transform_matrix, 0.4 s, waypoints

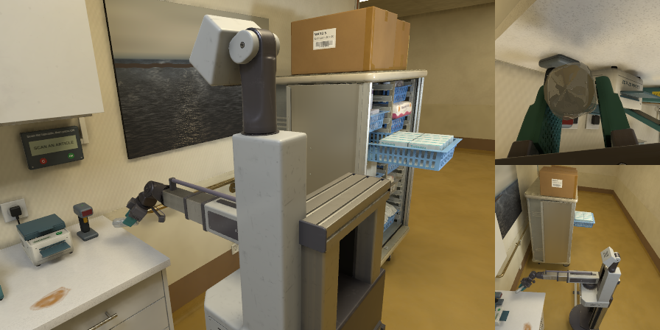R 758 87 104, 59 40 -71, -73 63 -25, 33. Base. Camera -398 577 641, 66 -70 -27, -73 -68 -4
matrix: -0.347 -0.731 0.588 0.758 -0.665 0.634 0.395 0.087 -0.661 -0.253 -0.706 0.104; gripper: 0.033
base: 0.000 0.000 0.000

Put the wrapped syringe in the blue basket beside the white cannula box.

matrix: 0.163 -0.792 0.589 0.754 -0.910 0.109 0.399 0.097 -0.380 -0.601 -0.703 0.104; gripper: 0.032
